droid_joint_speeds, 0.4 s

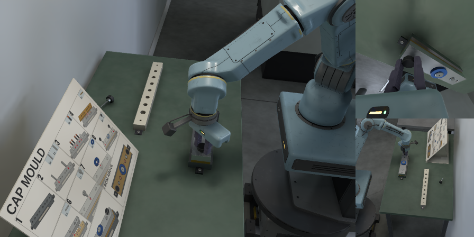R joints -60 36 -30 99 6 60 138, 459 328 73, 0 0 -100, 73 -68 0, 24. Torso joints 295. Camera 470 983 724, 6 -75 -66, -99 -12 5

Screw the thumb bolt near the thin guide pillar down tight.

[-0.07, 0.01, -0.09, 0.02, 0.07, 0.01, 0.43, 1.00, 0.000]
